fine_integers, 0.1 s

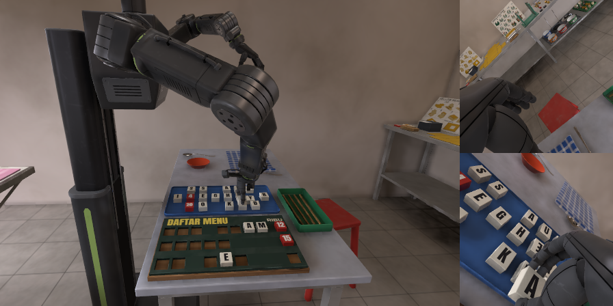R 375 -65 67, 0 1 -100, 4 100 1, 31, tips 12 15 104, 20 59 105, 5 59 105, -8 33 49, -18 34 44. L 429 202 470, 0 0 -100, -100 0 0, 81, tips 13 10 103, 18 -89 104, 3 -90 105, -11 -90 102, -24 -88 86. Base. Camera 241 -796 482, 11 94 -32, 99 -11 3
37534,-6482,6660,679,31366,90,3115,1248,1514,10445,1969,5895,10509,482,5881,10533,-789,3341,4898,-1780,3378,4390,42906,20227,47015,22201,-22186,-12,8060,1264,1036,10330,1774,-8905,10425,332,-8955,10524,-1055,-9010,10210,-2367,-8788,8574,0,0,0

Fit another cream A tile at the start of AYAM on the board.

33587,-12073,6548,402,31431,-32,1652,1346,3099,10130,1894,5228,10365,501,5076,10250,-792,3389,4861,-1755,3379,4378,42892,20202,47025,22218,-22197,-16,8060,1264,1036,10330,1774,-8905,10425,332,-8955,10524,-1055,-9010,10210,-2367,-8788,8574,2,3,1
